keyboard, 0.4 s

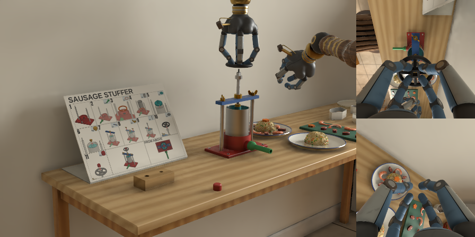R 455 343 2125, -31 61 73, 90 -8 44, 28, tips 0 -24 179, 24 0 179, 0 24 179, -23 0 179. L 231 245 1923, 1 100 0, -100 1 6, 30, tips 0 24 178, 25 0 177, 0 -26 178, -24 0 177. Base. Camera 591, 0 24 97, 100 0 0

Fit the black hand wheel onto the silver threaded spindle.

R> x1 L> a1 f2 x15
